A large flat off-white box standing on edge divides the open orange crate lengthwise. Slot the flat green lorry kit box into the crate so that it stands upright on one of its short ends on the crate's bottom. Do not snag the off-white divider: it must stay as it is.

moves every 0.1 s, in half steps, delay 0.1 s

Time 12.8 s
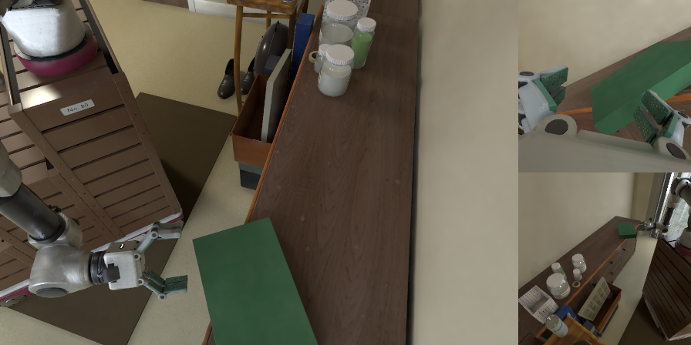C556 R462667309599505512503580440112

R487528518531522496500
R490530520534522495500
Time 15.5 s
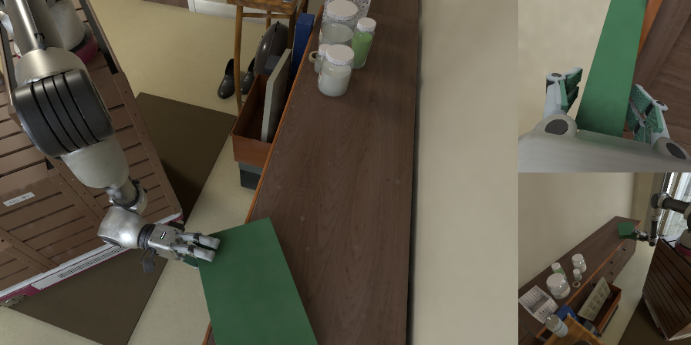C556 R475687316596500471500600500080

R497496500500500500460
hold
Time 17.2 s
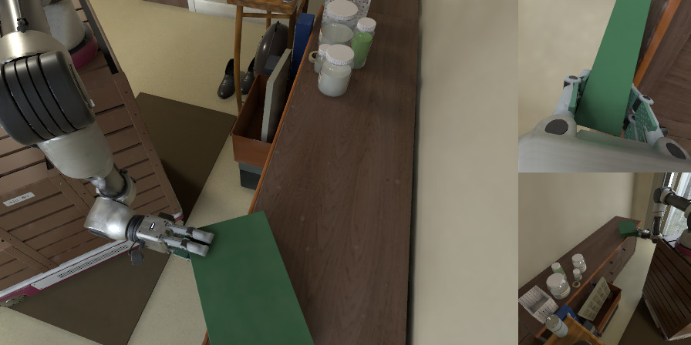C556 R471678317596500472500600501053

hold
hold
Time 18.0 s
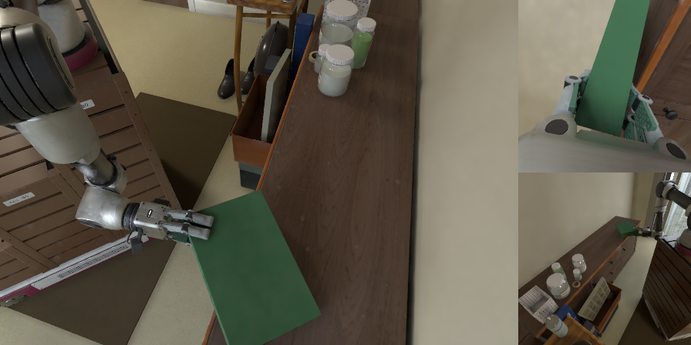C556 R471667329599509487492599508051

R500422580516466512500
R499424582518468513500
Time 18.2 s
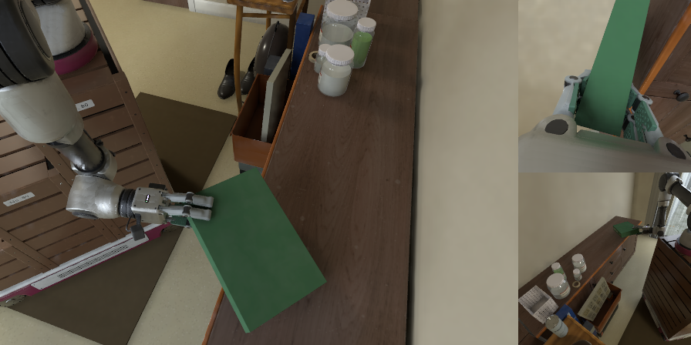C556 R471660337599515499485598513051

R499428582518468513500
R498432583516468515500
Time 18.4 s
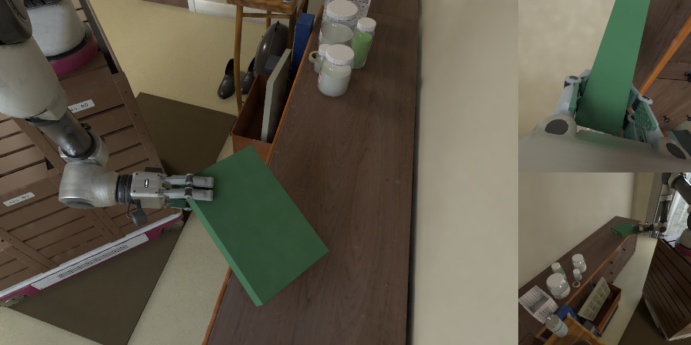C556 R471655343598519508479596517051

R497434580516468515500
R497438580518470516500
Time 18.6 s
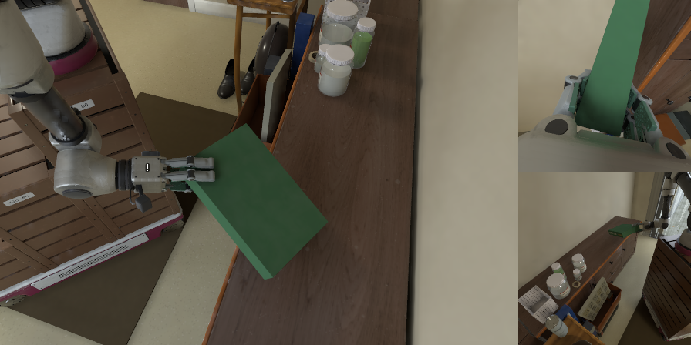C556 R471647353594526524469593521051

R497442580518470516500
R498446583518470516500
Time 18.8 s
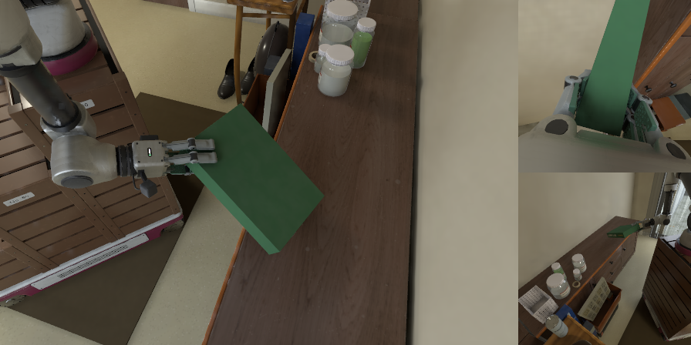C556 R471641361589530535461589523050

R499448584517470518500
R499452584518472519500
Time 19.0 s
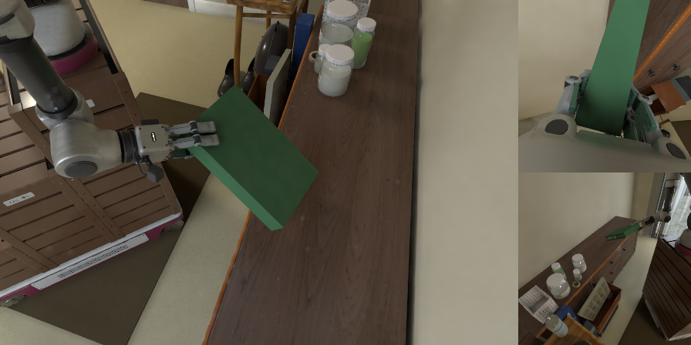C556 R472637370582534546452584524050

R498458583518472519500
R499464584517474520500
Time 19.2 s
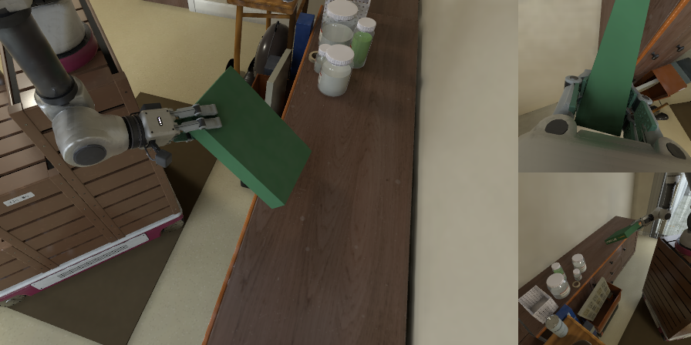C556 R472634376576536554445580524050

R501468586518474523500
R501474588516476525500
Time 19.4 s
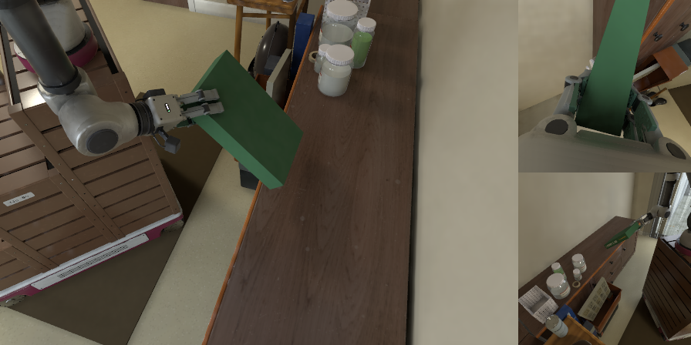C556 R472630387565540565434572523050

R500480590516476525490
R502488594516478525500
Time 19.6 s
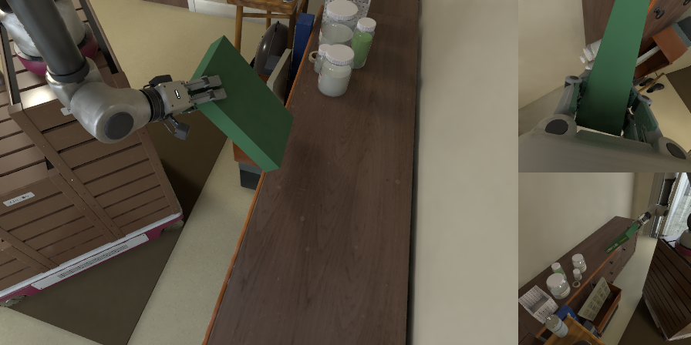C556 R472628396555542572425564520050

R506496599517480528500
R508506606516482529500
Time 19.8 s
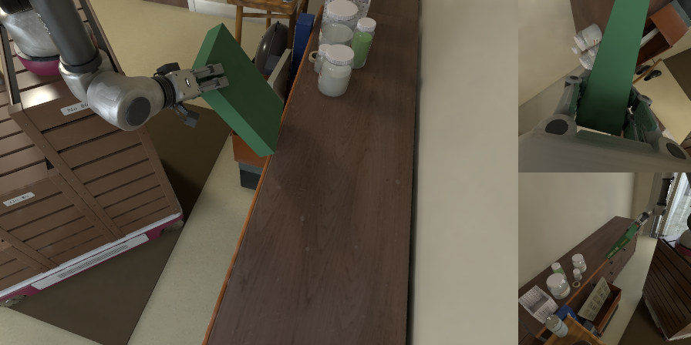C556 R473628405545543578418554518050

R511512613513484530500
R512522614513486530500
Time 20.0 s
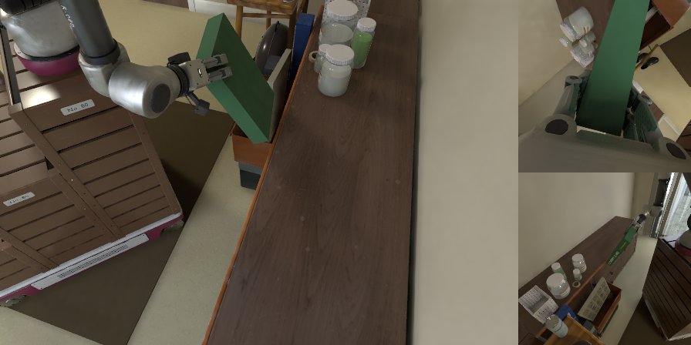C556 R474629413538544582413547515050

R515528614511490528500
R517536610508494526500
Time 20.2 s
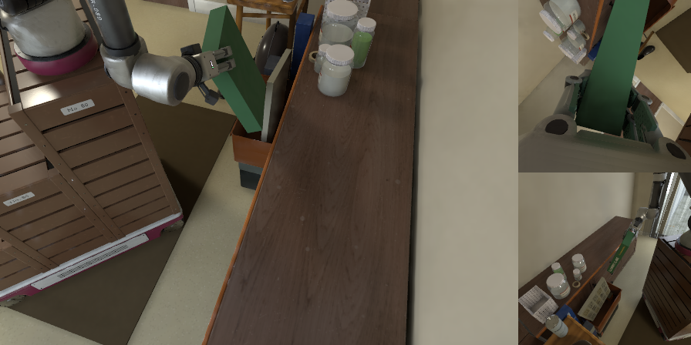C556 R476633428527544586407534512050

R519540609506496525500
R521546606502498524500
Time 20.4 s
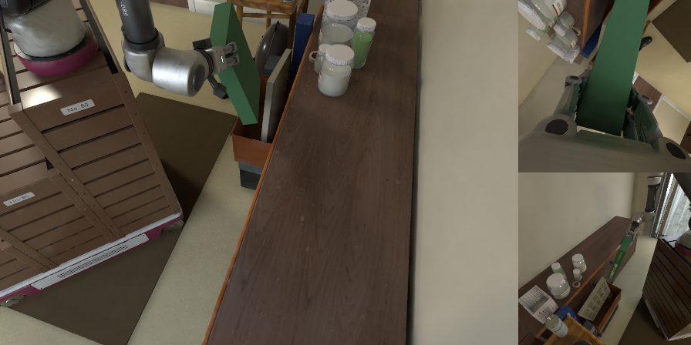C556 R478637439522545587404525511050

R523552602500502523500
R527556600497504520500
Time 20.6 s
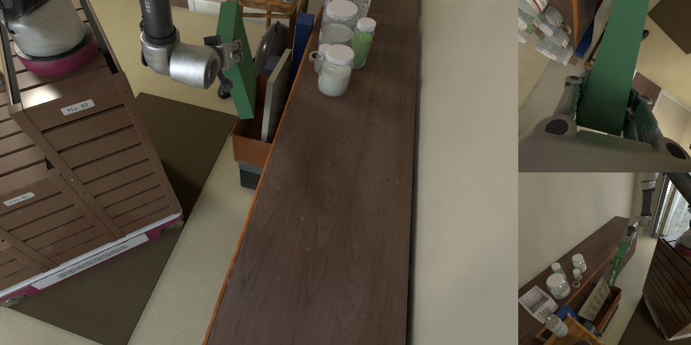C556 R480641446518547587402519511050

R530558597497506518500
R535558594495508514500
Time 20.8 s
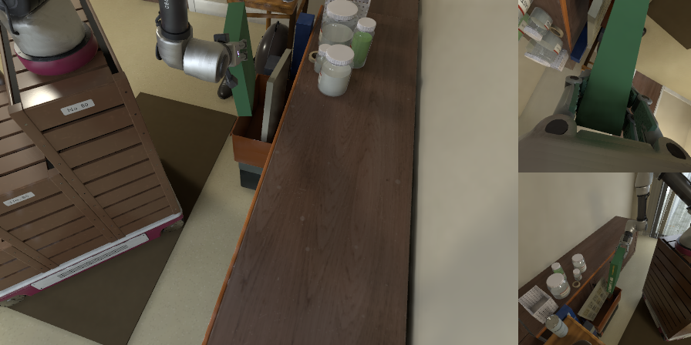C556 R484649459516549586401510512050

R536560592493512512500
R537562590492514511500
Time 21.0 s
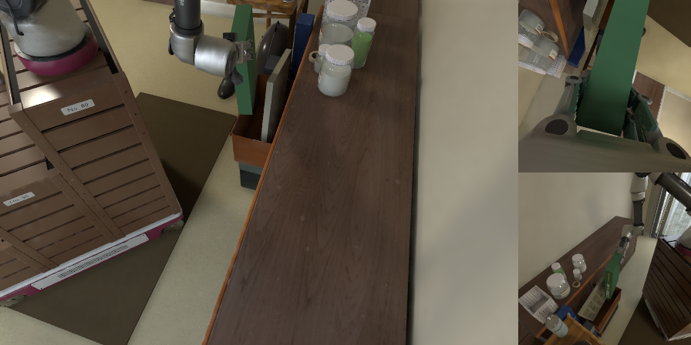C556 R487654465516551584401507514050

R537564590493514510500
R536562589494514505500
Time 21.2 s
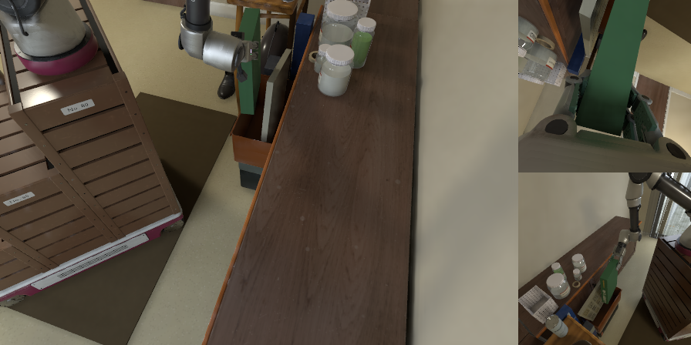C556 R492662477518555581402503520050

R531562586494514505500
R523554567495512504500
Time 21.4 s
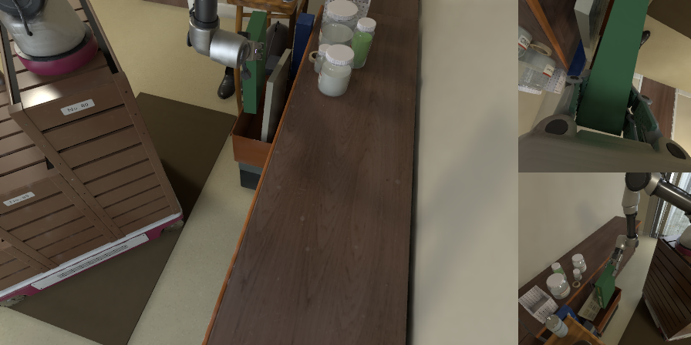C556 R495669485521558579403502524050

R514542545497510500500
R506522522
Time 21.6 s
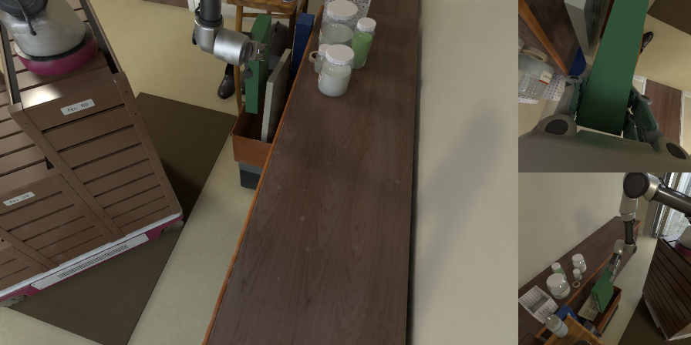C556 R497674490523559577404502528050

hold
R497498500500500500500
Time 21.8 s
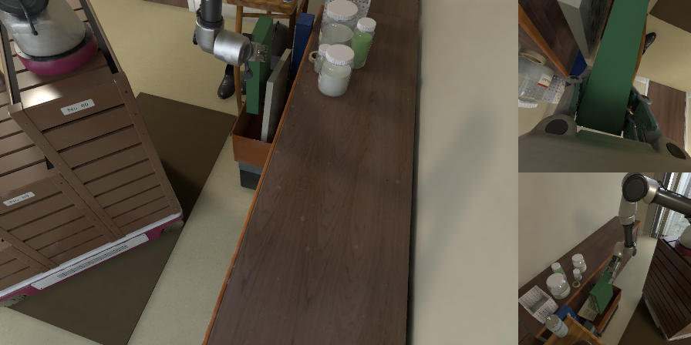C556 R498675491524559577404502528050

R497496500
R497496500502500501500
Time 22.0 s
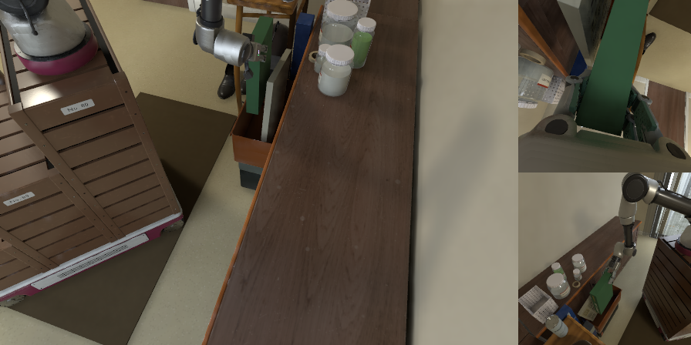C556 R497675491524559577404502528050

hold
R498496499
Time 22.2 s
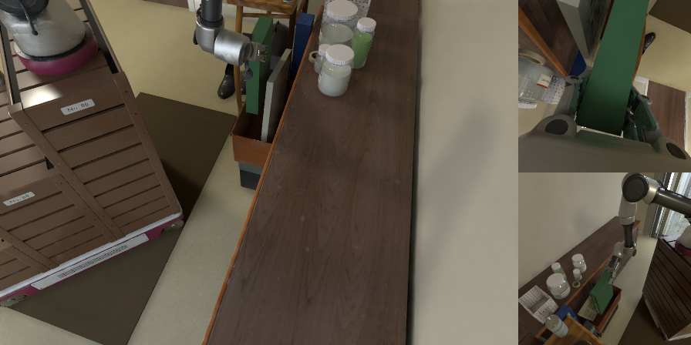C556 R497675491523559577404501528050

hold
hold
R494516498504502498500
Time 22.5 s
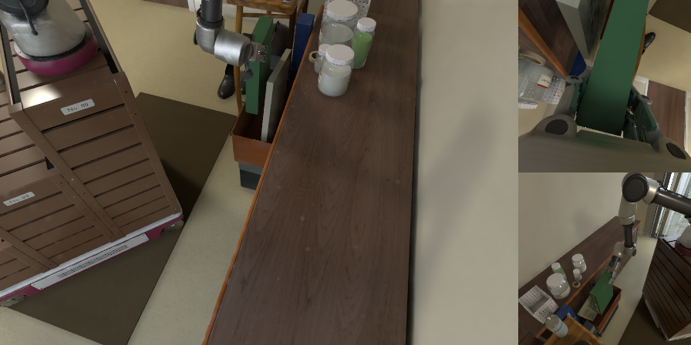C556 R497675491523559577404501528050

R491540496
R488560493504504498500
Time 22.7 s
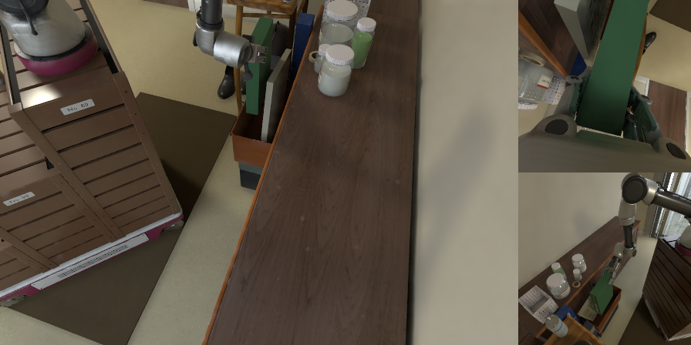C556 R497679491525558578404501529050

R488564493502504497500
R491574496
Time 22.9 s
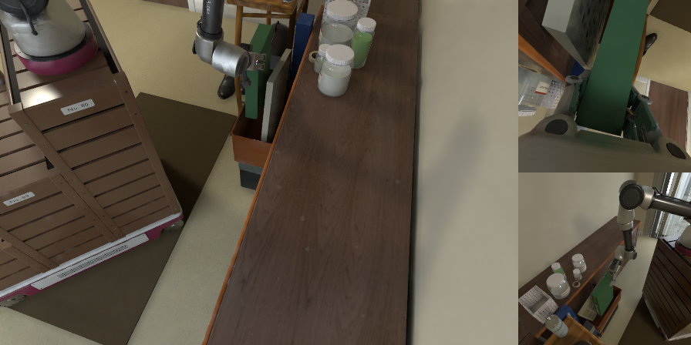C556 R496686490527557578405502531050

R493582500
R494586501
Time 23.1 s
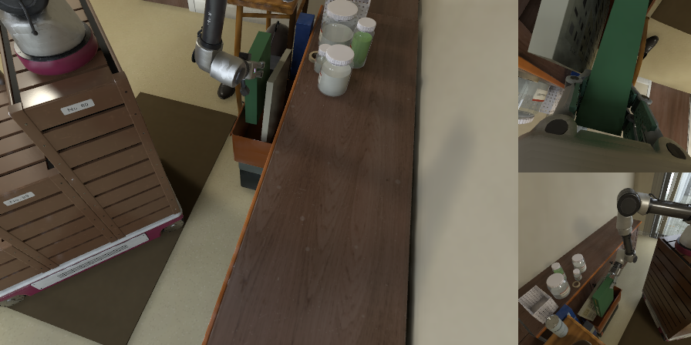C556 R495695490527557578405502531050

R494586501
R496586499
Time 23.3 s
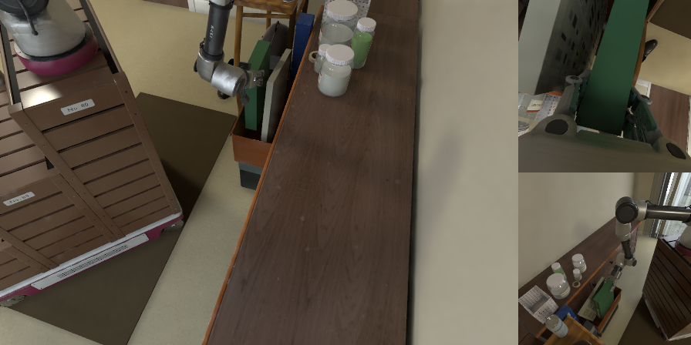C556 R495704490527557578405502531050

R497582500
R497572500
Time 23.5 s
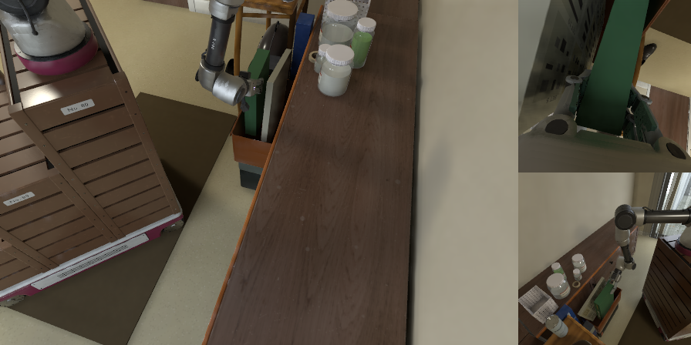C556 R495713490527557578405502531050

R496558502
R496542499
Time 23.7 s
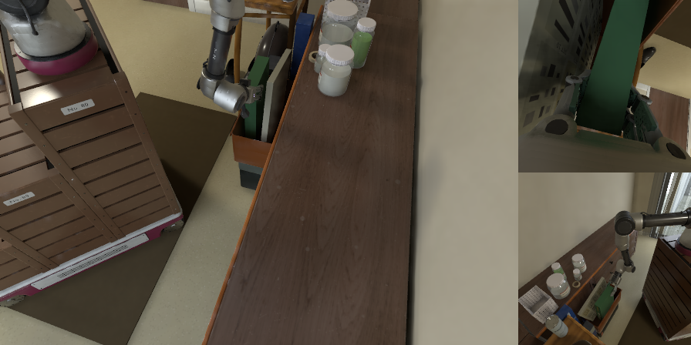C556 R495720490527557578405502531050

R498528499
R498520499
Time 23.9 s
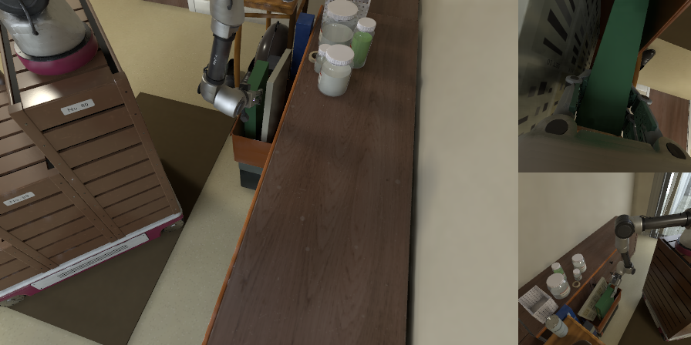C556 R495724490527557578405502531050

R500518500
R497510500
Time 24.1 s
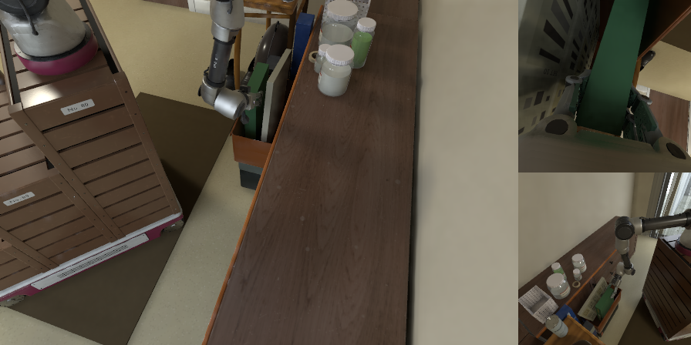C556 R494726491527557578405502531050

R498504499
hold
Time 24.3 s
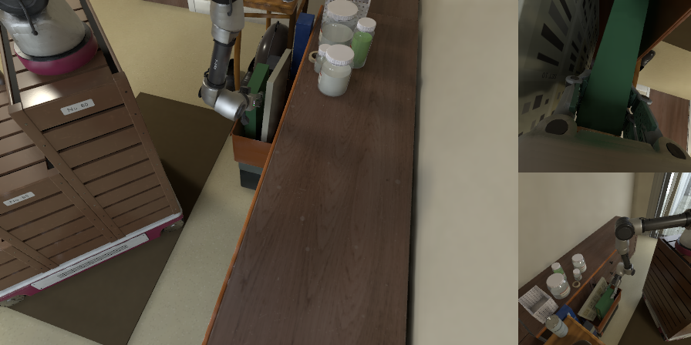C556 R495726490527557578405502531049

hold
R498496499501500498500
hold
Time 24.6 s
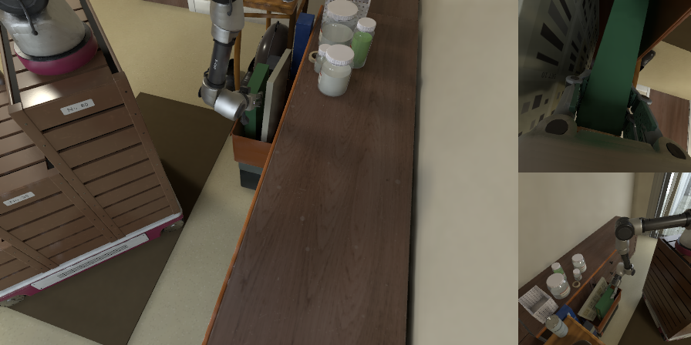C556 R495726490527557578405502531049

hold
R499496502500500500500
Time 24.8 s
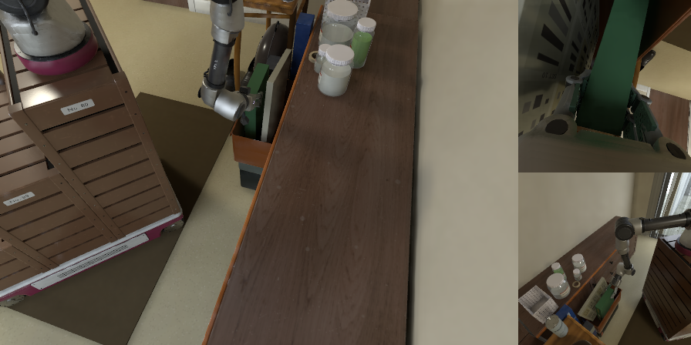C556 R495726490527556578405502531049

hold
R498496499
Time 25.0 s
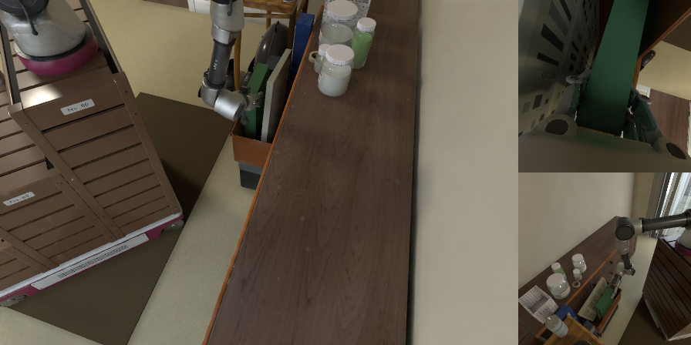C556 R495726490527557578405502531049

hold
hold
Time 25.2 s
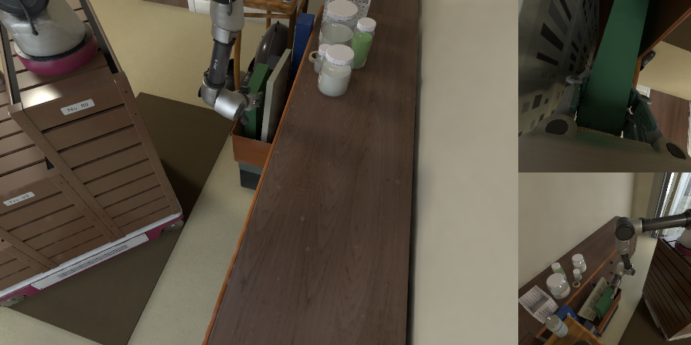C556 R495726490527557578405502531049

hold
R499496502500500500512
hold
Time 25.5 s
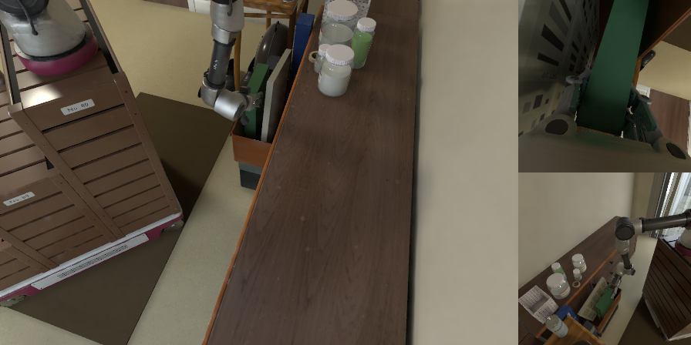C556 R495726490527556578405502531049

hold
hold
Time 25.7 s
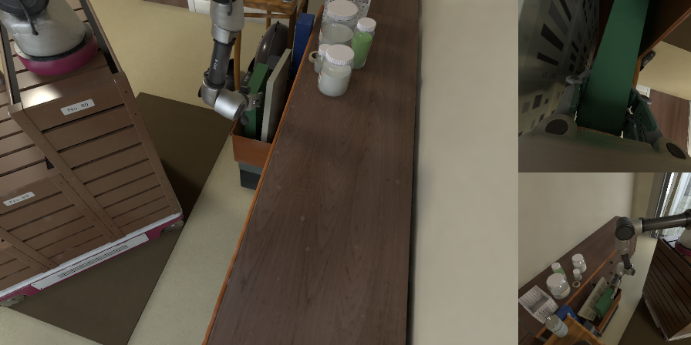C556 R495726490527557578405502531050

hold
hold
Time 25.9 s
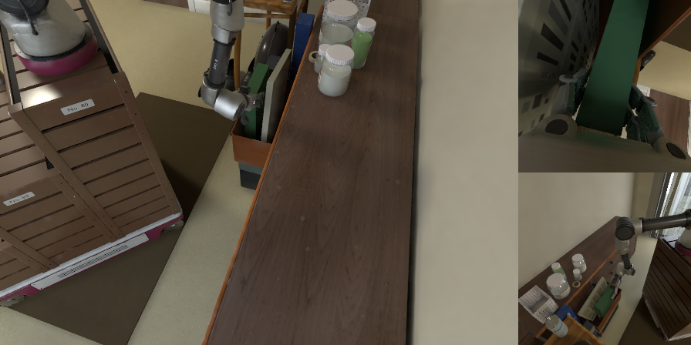C556 R495726490527557578405502531062

R498496499
R498484499
R498466496498500499500
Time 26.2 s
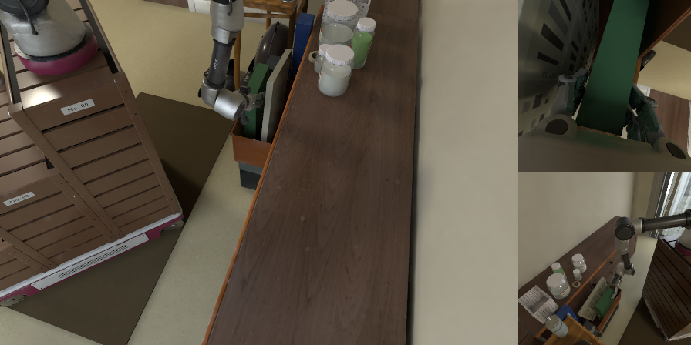C556 R495726490527556578405502531062

R498438493
R494414491
